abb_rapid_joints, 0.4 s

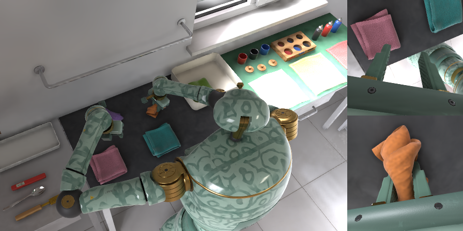R joints 69 -9 -70 31 79 -86 -41, 591 0 20, 11 4 -99, 96 26 12, 21. L joints 72 78 -53 126 131 -105 49, 390 303 279, 14 -26 -95, -54 -83 14, 45. Torso joints 348. Base. Camera -288 493 1451, 46 -32 -83, -49 -87 6
T_ROB_R: MoveAbsJ [69.4,-9.3,-70.0,30.9,78.5,-86.3,-40.6], vmax, fine, tool0;
T_ROB_R: g_MoveTo 21.0;
T_ROB_L: MoveAbsJ [72.5,77.9,-53.3,126.2,131.0,-104.9,48.6], vmax, fine, tool0;
T_ROB_L: g_MoveTo 45.0;
Set_torso [348.2];
Set_base [0.0,0.0,0.0];

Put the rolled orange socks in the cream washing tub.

T_ROB_R: MoveAbsJ [69.9,-5.7,-69.0,39.7,80.3,-92.4,-34.8], vmax, fine, tool0;
T_ROB_R: g_MoveTo 18.1;
T_ROB_L: MoveAbsJ [72.5,77.9,-53.3,126.3,131.0,-104.9,48.7], vmax, fine, tool0;
Set_base [0.0,-0.2,0.0];
